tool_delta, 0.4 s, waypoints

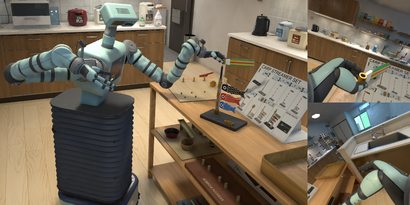R -150 389 1128, 85 39 35, 28 21 -94, 81, tips 13 -10 103, 18 89 104, 3 90 105. L 400 454 1687, 68 44 -59, -66 1 -75, 13, tips 13 -26 104, 21 -51 105, 5 -52 105. Base. Camera 732, 1 39 92, 100 -3 0

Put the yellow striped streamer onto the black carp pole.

R500500500 L549558520471500516487t501480492i498510496m499510496 B500500500
